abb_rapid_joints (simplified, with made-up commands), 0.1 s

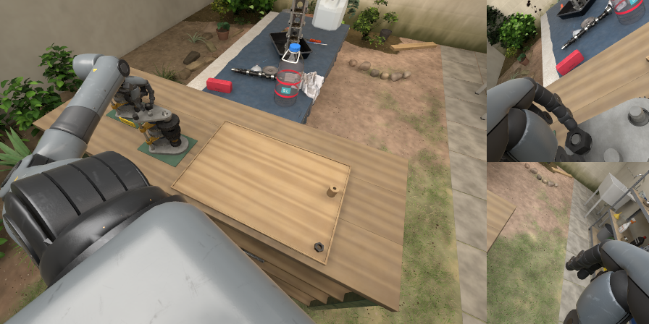R joints 5 135 -28 134 69 -17 63, 485 -381 332, 0 0 -100, 100 0 0, 96, tips 17 -13 122, 29 106 123, 6 107 125, -18 107 121. L joints -24 54 41 84 63 -62 -10, 324 758 210, 0 -1 -100, -90 -44 0, 16, tips 16 -23 123, 25 -68 125, 6 -44 65, -13 -40 58. Torso joints 816. Base. Head 43 54. Camera 102 50 721, 43 40 -81, 68 -73 0
T_ROB_R: MoveAbsJ [4.5,135.3,-28.4,133.9,69.3,-16.9,62.9], v10, fine, tool0;
T_ROB_R: g_MoveTo 96.0;
T_ROB_R: Set_thumb [16.8,-12.7,121.9];
T_ROB_R: Set_index [29.1,106.0,123.5];
T_ROB_R: Set_middle [5.6,107.0,124.6];
T_ROB_R: Set_ring [-18.0,106.8,121.1];
T_ROB_L: MoveAbsJ [-24.1,54.0,40.8,84.2,63.2,-62.2,-9.6], v10, fine, tool0;
T_ROB_L: g_MoveTo 16.1;
T_ROB_L: Set_thumb [15.9,-23.5,123.4];
T_ROB_L: Set_index [25.4,-68.1,124.5];
T_ROB_L: Set_middle [5.6,-44.0,65.3];
T_ROB_L: Set_ring [-13.3,-40.2,58.4];
Set_torso [815.8];
Set_base [0.0,0.0,0.0];
Set_head [43.1,53.9];

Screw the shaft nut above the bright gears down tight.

T_ROB_R: MoveAbsJ [4.5,135.3,-28.3,133.9,69.2,-17.0,63.0], v10, fine, tool0;
T_ROB_L: MoveAbsJ [-23.8,49.3,37.0,91.6,38.7,-63.9,25.8], v300, fine, tool0;
T_ROB_L: g_MoveTo 17.2;
T_ROB_L: Set_thumb [15.9,-22.8,123.5];
T_ROB_L: Set_index [25.4,-69.6,124.5];
T_ROB_L: Set_middle [5.6,-43.5,70.8];
T_ROB_L: Set_ring [-13.3,-40.2,62.9];
